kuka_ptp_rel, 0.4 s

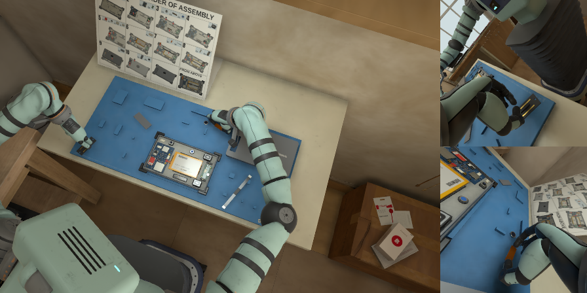R joints 83 38 -59 63 120 -73 -18, 631 -67 16, 0 0 -100, 29 96 0, 16, tips 14 19 91, 14 59 92, 5 37 54. L joints 34 73 -14 106 150 -112 -36, 409 311 28, 0 0 -100, 27 96 0, 0, tips 15 -31 91, 16 -48 92, 5 -37 62. Torso joints 195. Base. Camera 197 -206 996, 35 10 -93, 36 -93 3

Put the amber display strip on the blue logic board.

R: PTP_REL {A1 0.96, A2 2.62, A3 -2.32, A4 7.84, A5 -5.68, A6 4.58, A7 11.28}
R: GRIP(1.2)
